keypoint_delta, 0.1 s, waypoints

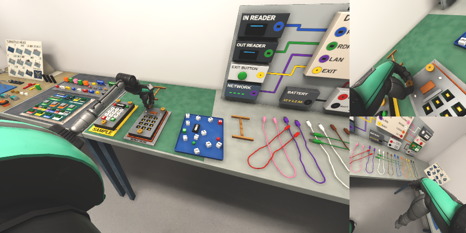R 478 143 -78, -1 100 0, 79 1 61, 96, tips 15 -12 123, 21 106 124, 4 106 125, -13 107 122, -28 104 102. L -153 453 641, 0 100 0, -38 0 -92, 14, tips 15 -32 124, 24 -61 126, 6 -62 125, -10 -42 59, -21 -40 53. Base. Camera 505, -2 64 77, 100 3 0

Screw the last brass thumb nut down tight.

R501500502500500497499501498 L498501500500501518504500482t501478492i498513495m500512495r499499499l500500500 B500500500
